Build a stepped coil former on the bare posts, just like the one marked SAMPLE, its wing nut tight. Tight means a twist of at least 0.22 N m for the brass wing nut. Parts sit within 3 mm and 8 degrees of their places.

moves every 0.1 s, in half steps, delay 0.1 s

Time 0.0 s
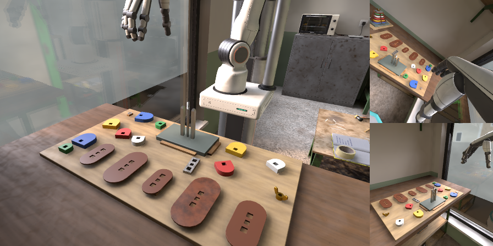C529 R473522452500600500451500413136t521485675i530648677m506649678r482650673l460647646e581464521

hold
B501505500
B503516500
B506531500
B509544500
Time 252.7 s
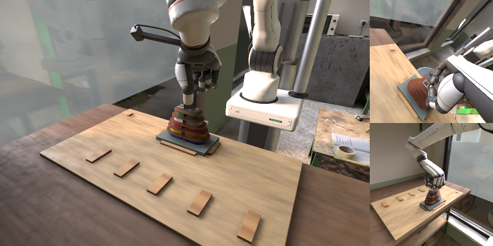C529 R504565393500600501516499599004t521547655i526583656m509562599r486557589l469557580e557476443

Rt503492501i499509500m500500503r500500503
Rt502497499i500503500m499500503r500501502l500499502
Rt501500498m499500504r500501502
Ri500499500l501499501
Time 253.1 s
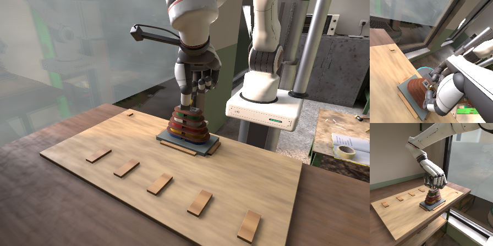C529 R504565393500600500516500599019t525538655i524594656m509562603r486556593l469556584e557476443

R503496501m500500502
R502492499499502498500
R502474499t499501500
R501454502
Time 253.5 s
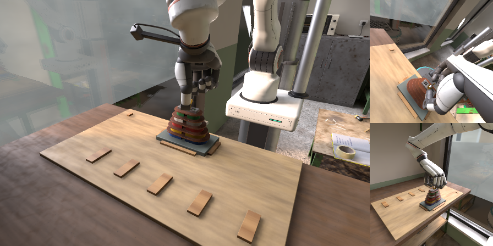C529 R504563392500600500517500598017t525539654i524594656m509562605r486557594l470555584e557476443

R502436506500498500500
R503426507500494500500
R507422512500484500500
R512420519500474500500
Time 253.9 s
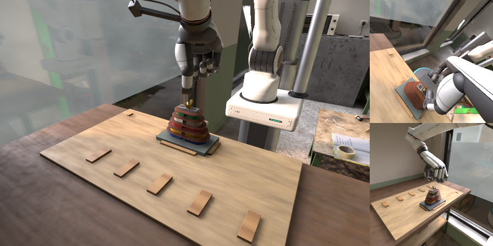C529 R504551393501600500515500599016t524540654i524594656m509562605r486557594l470555584e558474446

R514428525502468499500
R514438525502466499500
R514458525503466501500
R514478525503468501500
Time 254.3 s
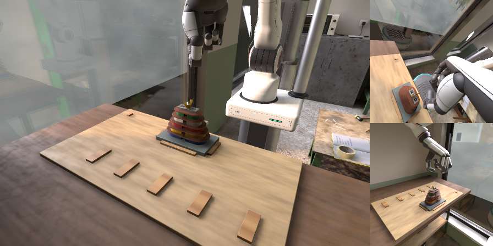C529 R507536397501600499493501600016t524540654i524594656m509562605r486557594l470555584e565468454

R512490519502476499500
R506496510500486500500
R502498506
hold
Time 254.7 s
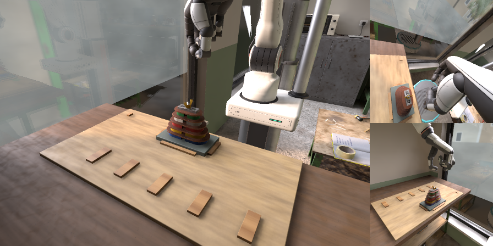C529 R509533401501600500475500597016t524540654i524594656m509562605r486557594l470555584e571464461

hold
hold
hold
hold
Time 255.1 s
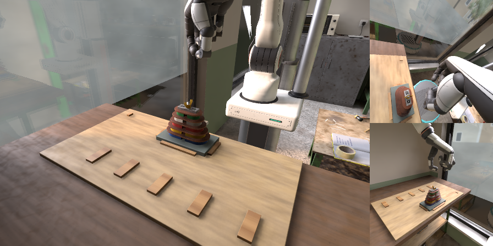C529 R509533401501600500475500597016t524540654i524594656m509562605r486557594l470555584e571464461

hold
hold
hold
hold
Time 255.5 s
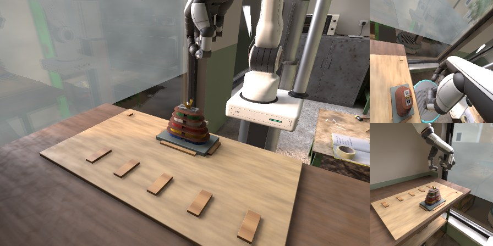C529 R509533401501600500475500597016t524540654i524594656m509562605r486557594l470555584e571464461

done
